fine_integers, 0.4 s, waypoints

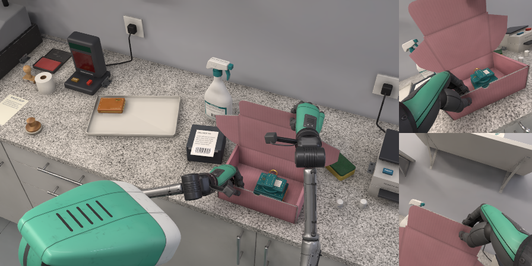R 680 -117 313, 53 48 -70, 76 11 64, 3, tips 16 36 124, 21 55 127, 4 52 125, -13 50 122, -28 52 109. L 533 -25 80, 28 -30 -91, -96 -14 -25, 1, tips 15 -38 125, 21 -54 126, 4 -52 126, -12 -52 122, -28 -53 109. Base. Camera -285 -477 1295, 57 41 -72, 54 -84 -5
68042,-11743,31340,16477,22253,11391,274,1587,3555,12424,2125,5484,12679,414,5173,12509,-1251,5024,12214,-2763,5210,10947,53275,-2456,7985,22463,-20418,6574,56,1513,-3765,12484,2073,-5412,12569,359,-5230,12619,-1243,-5201,12206,-2830,-5314,10933,0,0,0

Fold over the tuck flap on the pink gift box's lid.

65545,-12049,29284,13858,20242,13394,0,1738,6197,11316,1925,3484,11779,414,4573,12109,-1160,4310,11933,-2638,4695,10866,53277,-2509,7917,22463,-20416,6562,12,1817,-6604,11170,1980,-4060,11946,469,-4292,12100,-1165,-4627,12032,-2724,-5100,10845,-4,5,-3
